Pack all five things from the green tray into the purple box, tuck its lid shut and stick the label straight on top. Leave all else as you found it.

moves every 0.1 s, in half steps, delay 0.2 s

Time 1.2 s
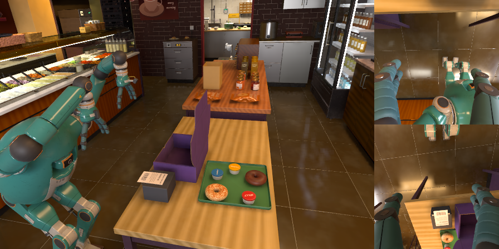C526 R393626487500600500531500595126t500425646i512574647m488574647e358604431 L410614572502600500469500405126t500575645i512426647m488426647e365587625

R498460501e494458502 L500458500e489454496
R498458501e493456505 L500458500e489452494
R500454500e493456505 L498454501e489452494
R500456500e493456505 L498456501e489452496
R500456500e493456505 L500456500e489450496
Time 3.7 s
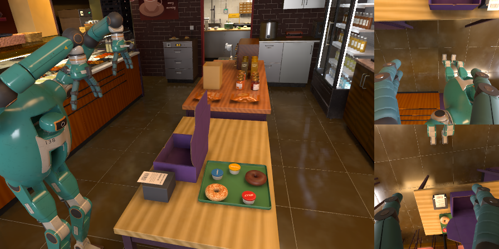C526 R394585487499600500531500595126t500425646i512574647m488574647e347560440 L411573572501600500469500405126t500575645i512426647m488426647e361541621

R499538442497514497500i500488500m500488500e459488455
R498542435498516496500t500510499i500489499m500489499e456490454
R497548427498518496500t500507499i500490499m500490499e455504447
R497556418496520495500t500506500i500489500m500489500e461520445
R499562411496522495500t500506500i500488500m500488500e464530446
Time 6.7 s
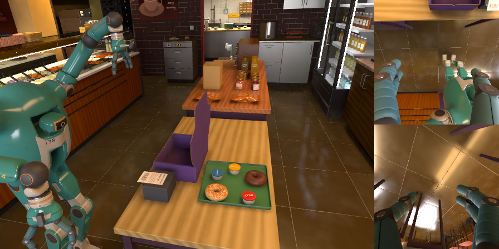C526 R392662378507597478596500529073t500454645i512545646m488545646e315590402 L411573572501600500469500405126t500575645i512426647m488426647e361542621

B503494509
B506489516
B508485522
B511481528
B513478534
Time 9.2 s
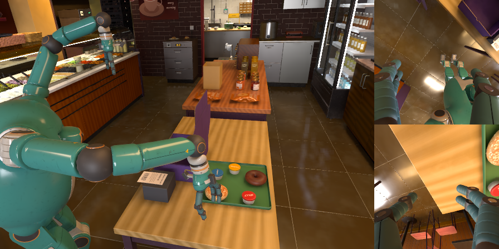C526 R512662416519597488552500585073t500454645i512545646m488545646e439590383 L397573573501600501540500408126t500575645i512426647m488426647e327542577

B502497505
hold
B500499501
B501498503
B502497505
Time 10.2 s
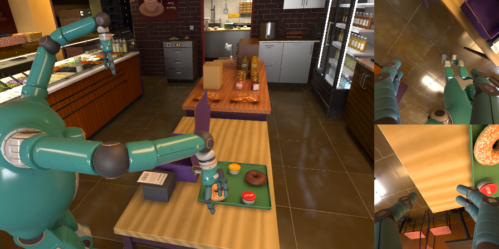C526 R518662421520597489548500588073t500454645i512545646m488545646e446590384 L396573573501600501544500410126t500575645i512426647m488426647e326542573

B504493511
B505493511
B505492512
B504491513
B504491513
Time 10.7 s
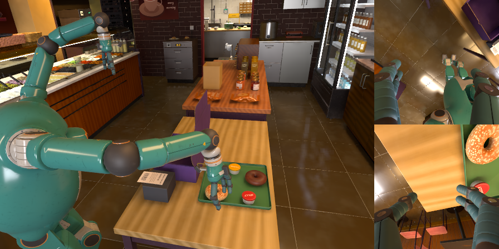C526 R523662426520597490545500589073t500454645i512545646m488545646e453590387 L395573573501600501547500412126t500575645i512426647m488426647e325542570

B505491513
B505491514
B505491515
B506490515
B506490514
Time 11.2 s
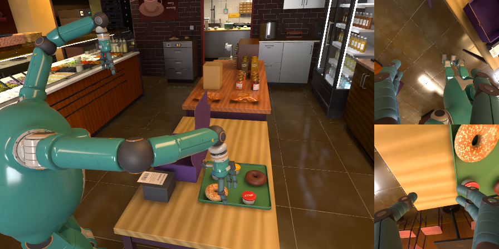C526 R530662432521597491540500592073t500454645i512545646m488545646e462590389 L394573572501600501552500415126t500575645i512426647m488426647e324542566

B505490514
B505491514
B505491514
B505492513
B504492513
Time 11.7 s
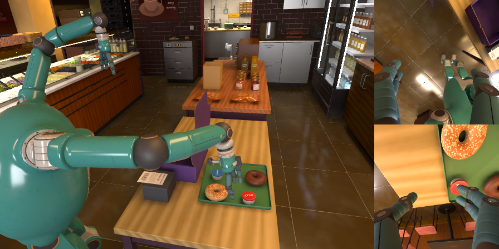C526 R536662439521597492535500594073t500454645i512545646m488545646e471590393 L393573572501600501556500417126t500575645i512426647m488426647e324542562

B504492512
B504492511
B504493510
B504493510
B503494509
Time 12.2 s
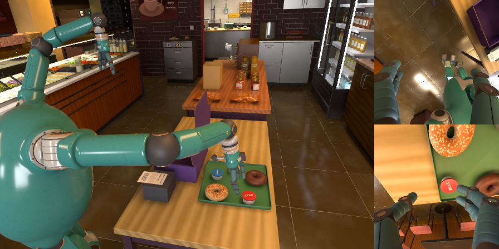C526 R541662445522597493531500595073t500454645i512545646m488545646e478590396 L393573571501600501560500420126t500575645i512426647m488426647e324542558

B503495508
B502496507
B502497505
B502497504
B501498503
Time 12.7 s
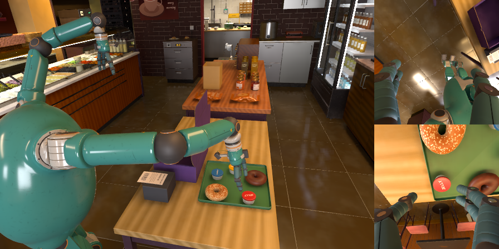C526 R544662449522597494528500596073t500454645i512545646m488545646e482590398 L392573571501600501562500422126t500575645i512426647m488426647e324542556

hold
hold
hold
hold
hold
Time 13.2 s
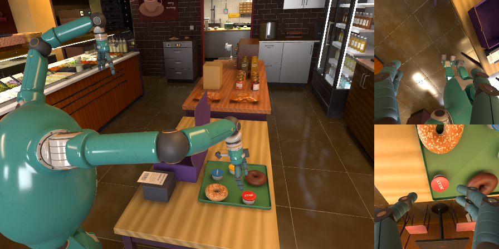C526 R545662450522597494528500596073t500454645i512545646m488545646e483590399 L392573571501600501563500422126t500575645i512426647m488426647e323542556

hold
hold
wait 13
R506514499
R515530500
R522546501500498500500
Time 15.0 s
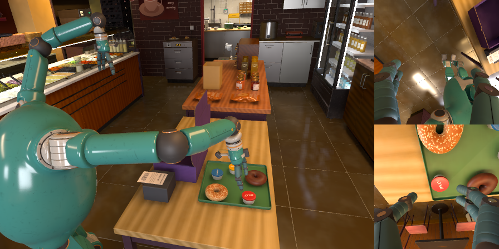C526 R545662450522597494528500596073t500454645i512545646m488545646e483591399 L392573571501600501563500422126t500575645i512426647m488426647e323541556

R528556503500496500500
R524558500
R519550498
R513542499
R506536499
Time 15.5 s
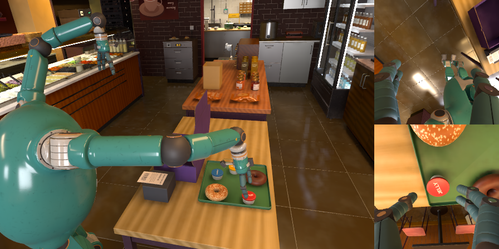C526 R551676450521598494526500596073t500454645i512545646m488545646e484600405 L392573571501600501563500422126t500575645i512426647m488426647e324542556

R503530501
R502526499
R502516499
hold
hold
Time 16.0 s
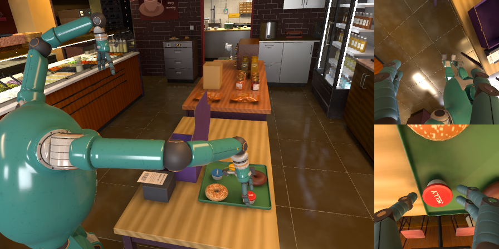C526 R552684450522597494526500596073t500454645i512545646m488545646e485604407 L392573571501600501563500422126t500575645i512426647m488426647e323542556

hold
Rt500505500i500495500m500495500
hold
Rt500505500i500495500m500495500
Rt500505500i500495500m500495500
Rt500505500i500495500m500495500
Rt500505500i500495500m500495500
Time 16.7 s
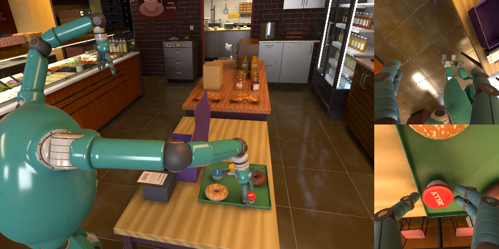C526 R552684450522597494526500596064t500459645i512540646m488540646e485604407 L392573571501600501563500422126t500575645i512426647m488426647e324542556

Rt500505500i500495500m500495500
Rt500505500i500495500m500495500
Rt500504500i500495500m500495500
Rt500499500i500495500m500501500
Ri500499500m500501500
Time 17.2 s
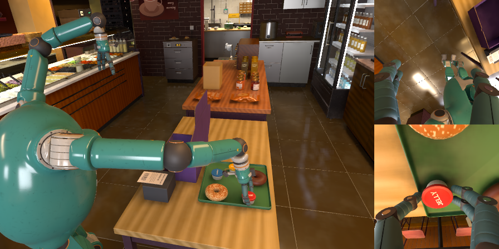C526 R552684450522597494526500596051t500466645i512533646m488535647e485604407 L392573571501600501563500422126t500575645i512426647m488426647e324542556

Rt500504500i500499500m500497500
Rt500509499i500497499m500494499
Rt500511498i500495499m500492499
Ri500494499
Ri500493499m500492499
hold
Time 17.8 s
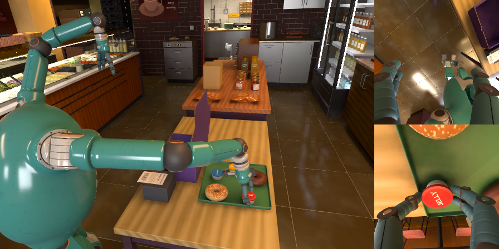C526 R552684449522597494526500596048t500467645i512531646m488534647e485604407 L392573571501600501563500422126t500575645i512426647m488426647e324542556

hold
R500478500
R496454500
R478434494e497452468
R452428490
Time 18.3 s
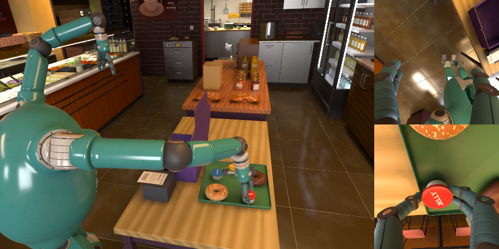C526 R552679449522597494526500596048t500467645i512531646m488533647e484602406 L392573571501600501563500422126t500575645i512426647m488426647e324542556

R424442481
R404468479
R392482477
R391484480
R389484485
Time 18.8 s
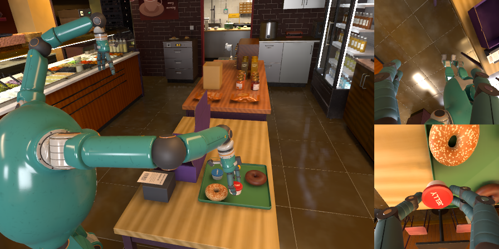C526 R528666444523597495526499597048t500467645i512531646m488533647e480589388 L392573571501600501563500422126t500575645i512426647m488426647e324541556

R388484494499500503500
R389482505e483474477
R390482513e489482485
R393482525e498490501
R395482535e509494520
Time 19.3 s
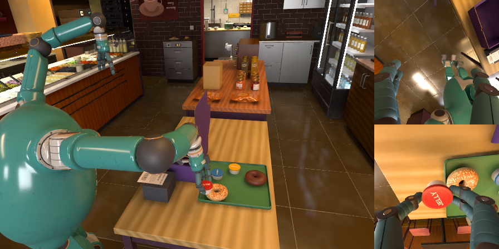C526 R502662444522597494526500597048t500467645i512531646m488533647e474583377 L392573571501600501563500422126t500575645i512426647m488426647e324542556

R405480552
R415486570
R438484588
R456488600
R475492609e524508616
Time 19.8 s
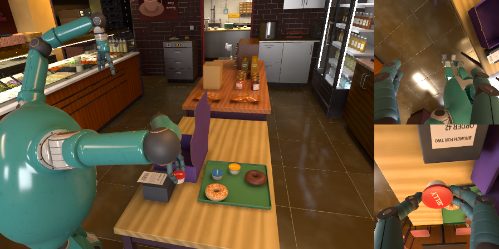C526 R478657459522597494526500597048t500467645i512531646m488533647e480583392 L392573571501600501563500422126t500575645i512426647m488426647e324542556

R490494613e515506615
R501494613e507508611
R502498610e499512607
R505494613
R503494612
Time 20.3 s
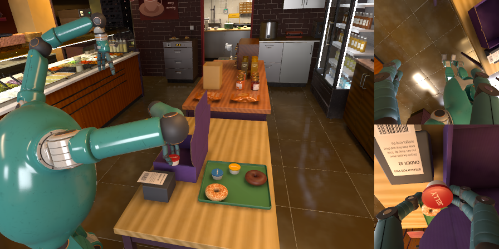C526 R475656489521598493526501596048t500467645i512531646m488533647e483586422 L392573571501600501563500422126t500575645i512426647m488426647e324542556

R502498610
R505496611
R505494613
R503494612
R504498609
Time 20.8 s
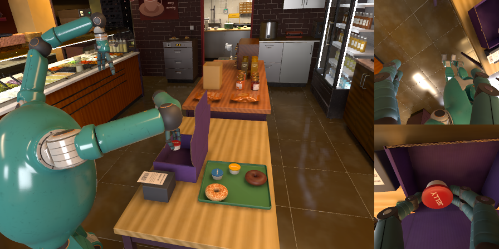C526 R476654523521598493526501596048t500467645i512531646m488533647e476589450 L392573571501600501563500422126t500575645i512426647m488426647e324541556

R504504605
R505538581
R504574555e452542556
R506598528
R505598511
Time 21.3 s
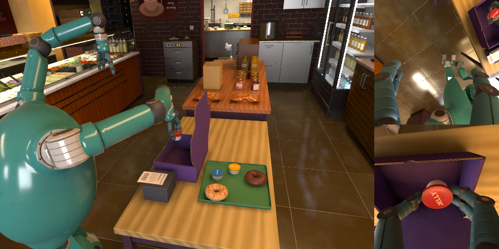C526 R476662543521598493526501596048t500467645i512531646m488533647e460597473 L392573571501600501563500422126t500575645i512426647m488426647e324541556

R503582501
R500562500
R500542500
R499532498
R502516499
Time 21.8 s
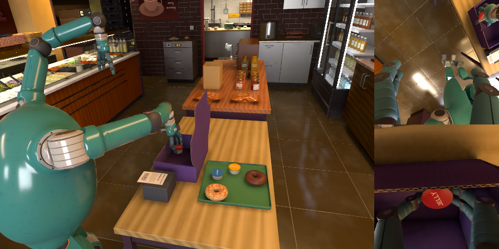C526 R477683545521598494526500597048t500467645i512531646m488533647e456608476 L392573571501600501563500422126t500575645i512426647m488426647e323542556

R502506499
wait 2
Rt500507499i500495499m500494499
Rt500503500i500498500m500498500
R500500500t500499500i500501500m500501500
Rt500498500i500502500m500502500
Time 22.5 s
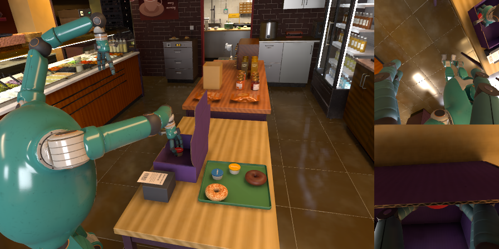C526 R477684544521598494526500597048t500467645i512531646m488534647e456610476 L392573571501600501563500422126t500575645i512426647m488426647e324542556

Rt500497500i500503500m500503500
Rt500496500i500504500m500504500
Rt500494500i500507500m500506500
Rm500503500
Rm500502500
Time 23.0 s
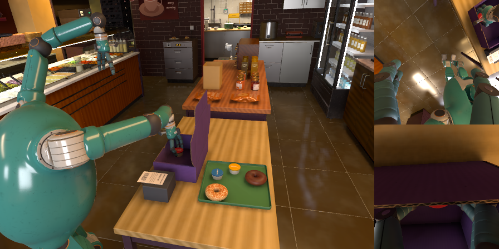C526 R477684544521598494526500597060t500461645i512537647m488539647e456610476 L392573571501600501563500422126t500575645i512426647m488426647e324542556

hold
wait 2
R500480500t500496500i500505500m500504500
R500456500
R500428500
R498410496e516442491
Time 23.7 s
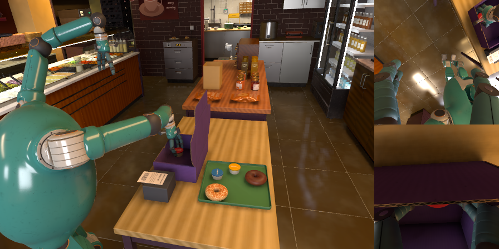C526 R477681545521598494526500597067t500457645i512542647m488542647e457607475 L392573571501600501563500422126t500575645i512426647m488426647e324542556

R500400485500496500500e525434478
R499408468500490500500e539438459
R500442439500484500500
R499478413498476501500
R498498396498472501500
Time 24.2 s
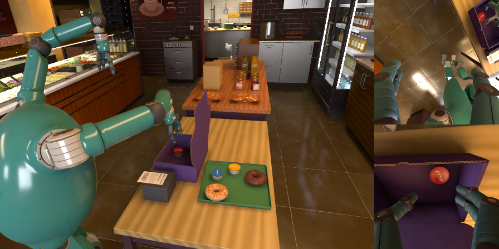C526 R477658540522597496521499598071t500455645i512544647m488544647e466592466 L392573571501600501563500422126t500575645i512426647m488426647e323541556

R499502392498470501500
R498504390498470501500
R498506390498468501500e538486387
R498506390498468501500e529484385
R497506388499470503500e520488385
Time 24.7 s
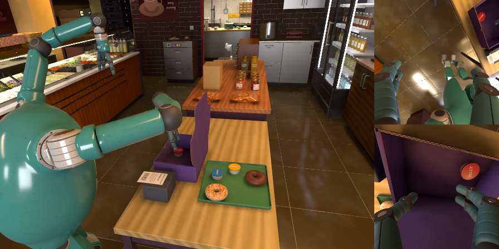C526 R476657512523597501495500600071t500455645i512544647m488544647e481589436 L392573571501600501563500422126t500575645i512426647m488426647e323542556

R497506388499470503500
R498506390498470501500
R501504391498468501500
R507506390498468501500
R521508393500466500500
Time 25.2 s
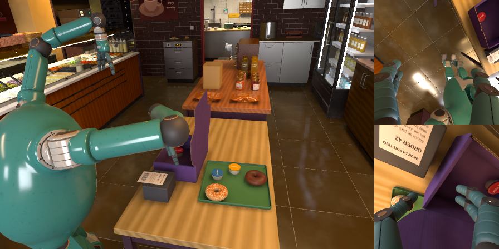C526 R476658479521597509463500593071t500455645i512544647m488544647e483586404 L392573571501600501563500422126t500575645i512426647m488426647e323542556

R537508399500466500500
R556508413498464501500
R573510427498464501500
R590512446498464501500
R600514463500466500500
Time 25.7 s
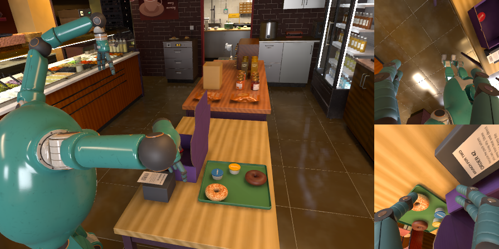C526 R485660456517597514438500579071t500455645i512544647m488544647e472582374 L392573571501600501563500422126t500575645i512426647m488426647e323542556

R598514490499466498500e507502512
R590512516499464498500e524512535
R577508547499462498500e535520557
R563514569498462501500
R552502589501464497500
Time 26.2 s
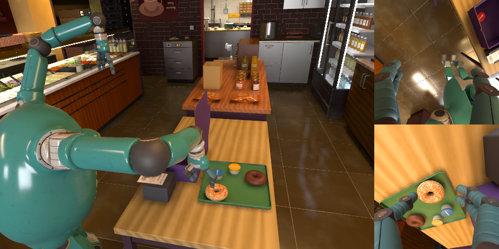C526 R511665454511598519415499552071t500455645i512544647m488544647e475585379 L392574571500600501563500422126t500575645i512426647m488426647e324542556

R536512598499468498500
R530510600499470498500
R527506597499472498500
R520504576501478497500
R513502551502486499500
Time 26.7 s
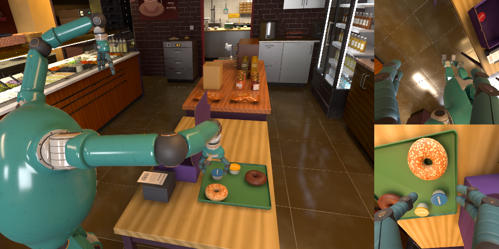C526 R521666477505598521404499527071t500455645i512544647m488544647e484593403 L392573571501600501563500422126t500575645i512426647m488426647e324542556

R509500525502492499500
hold
hold
hold
R500502500
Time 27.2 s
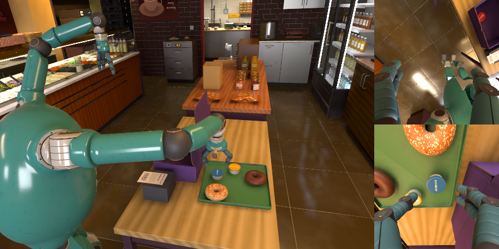C526 R524667487504597523401500517071t500455645i512544647m488544647e485596410 L392573571501600501563500422126t500575645i512426647m488426647e324542556

Rt500499500m500501500
R502514506e500500511
R505530511
R505544515
R505556515
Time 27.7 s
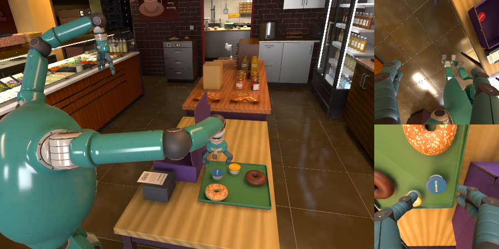C526 R524671488504597523402500517072t500455645i512544647m488544647e485596412 L392573571501600501563500422126t500575645i512426647m488426647e323541556

R504554514
R502544510
R502536504
R502530504
R501520502
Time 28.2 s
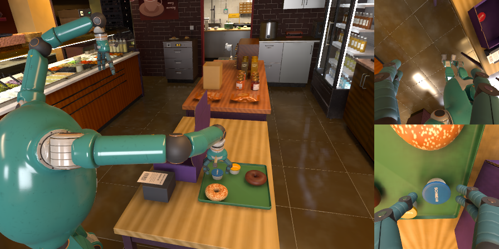C526 R525683491504597523402500517072t500455645i512544647m488544647e485604417 L392573571501600501563500422126t500575645i512426647m488426647e323541556

R500508500
R500500500
hold
Rt500503500i500497500m500498500
Rt500505500i500495500m500495500
Rt500505500i500495500
Rt500505500i500495500m500495500
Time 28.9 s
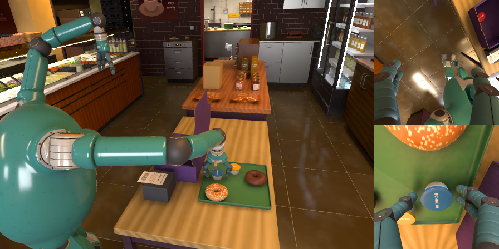C526 R525685491504597523402500517068t500457645i512542647m488543647e485606418 L392573571501600501563500422126t500575645i512426647m488426647e323541556

Rt500505500i500495500m500495500
Rt500505500i500495500m500495500
Rt500505500i500495500m500495500
Rt500505500i500495500m500495500
Rt500505500i500495500m500495500
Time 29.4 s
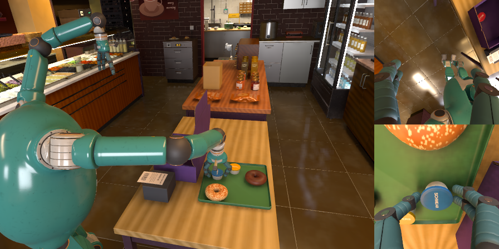C526 R525685491504597523402500517054t500464645i512535647m488535647e485606418 L392573571501600501563500422126t500575645i512426647m488426647e323541556

Rt500505500i500495500m500495500
Rt500501500i500495500m500499500
Ri500499500
Rt500504499i500498499m500497499
Rt500508498i500496499m500494499
Rt500510498i500494499m500492499
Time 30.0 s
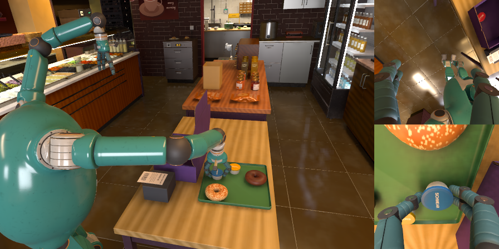C526 R525685491504597523402500517047t500467646i512530647m488532647e485606418 L392573571501600501563500422126t500575645i512426647m488426647e323541556

Ri500494499
Ri500493499
hold
hold
R500480500m500492498
R499458498
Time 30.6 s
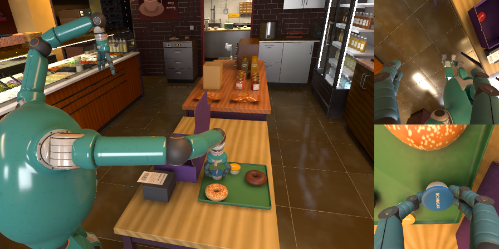C526 R525685491504597523402500517044t500469645i512530647m488531647e485606418 L392573571501600501563500422126t500575645i512426647m488426647e323541556

R495434485500506500500e502454475
R489426465498512501500
R484438437500522500500
R475462413500530500500
R471480399500534500500
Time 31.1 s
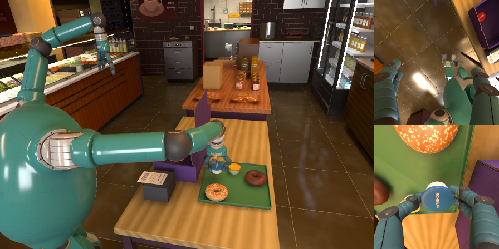C526 R524671486506597522403500524044t500469645i512530647m488531647e484595407 L392573571501600501563500422126t500575645i512426647m488426647e323541556

R471484399501536502500
R468488407499536503500
R462486418499534503500
R453486431500534500500
R446486447500536500500
